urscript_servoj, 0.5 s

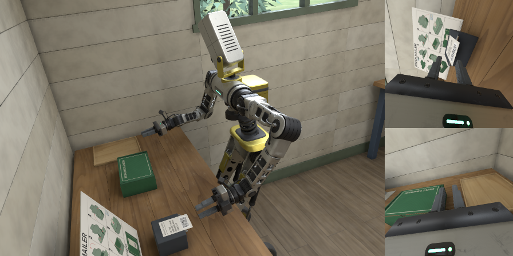R joints 4 32 -31 121 -30 -42 58, 509 -168 156, 99 10 -12, 10 -99 0, 18. L joints 4 98 -67 112 -73 -55 71, 381 478 104, 98 5 -21, -21 -1 -98, 34. Torso joints 407. Base. Camera 556 1304 892, -19 -87 -45, -96 27 -10
servoj([0.0711, 0.5506, -0.5333, 2.1073, -0.5282, -0.7249, 1.0049]) # right
rq_move(213) # right
servoj([0.0615, 1.7111, -1.1772, 1.9494, -1.2741, -0.9615, 1.2434]) # left
rq_move(176) # left
set_torso([0.407])
set_base([0.000, 0.000, 0.0000])

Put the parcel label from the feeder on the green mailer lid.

servoj([0.0702, 0.5509, -0.5329, 2.1080, -0.5286, -0.7245, 1.0053]) # right
servoj([0.1175, 1.5408, -1.0964, 1.7884, -1.2748, -0.8140, 1.1951]) # left
rq_move(196) # left
